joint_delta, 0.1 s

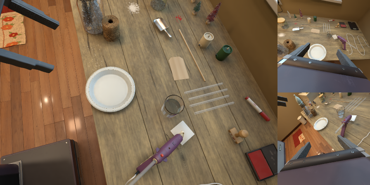R joints 29 35 106 56 69 60, 443 -167 1020, 21 77 -61, 86 -44 -26, 110. L joints 29 -12 136 63 32 90, 426 246 1134, 72 -15 -68, -21 -98 -1, 110. Torso joints 672. Camera 527 -43 1477, 18 33 -93, 96 -28 9

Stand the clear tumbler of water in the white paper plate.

R500477490490519529500 L500483470440524572500 T483
